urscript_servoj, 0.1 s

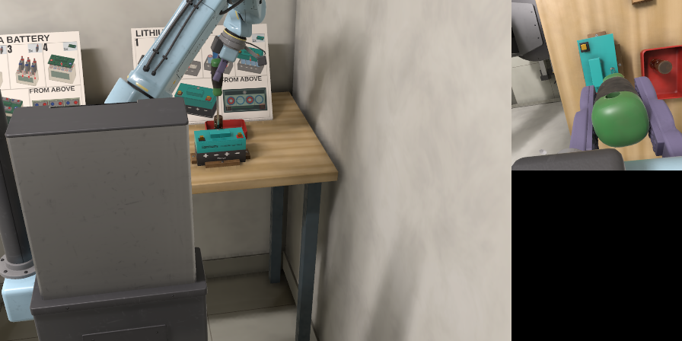R joints 68 39 43 96 -27 78 -140, 465 -257 243, -1 42 -91, 100 3 0, 32. Torso joints 558. Camera -1031 -73 835, 85 -16 -50, -18 -98 1
servoj([1.1836, 0.6888, 0.7549, 1.6756, -0.4795, 1.3694, -2.4430])
rq_move(143)
set_torso([0.558])

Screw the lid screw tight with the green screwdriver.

servoj([1.2036, 0.6372, 0.7216, 1.7646, -0.3099, 1.1767, -2.1924])
rq_move(191)
